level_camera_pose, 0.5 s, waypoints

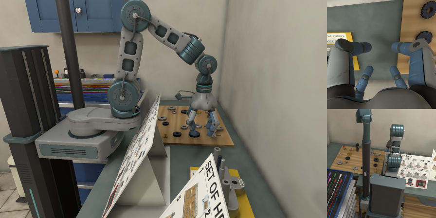R 154 366 731, 1 100 0, 79 0 62, 67, tips 0 -43 157, 43 0 157, 0 43 158, -43 0 157. Base. Camera 1292, 0 36 93, 100 0 0
R539592433501600500579500562067t500500500i500500500m500500500r500500500 B500500500

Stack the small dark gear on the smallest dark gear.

R521602479500600500578500562067
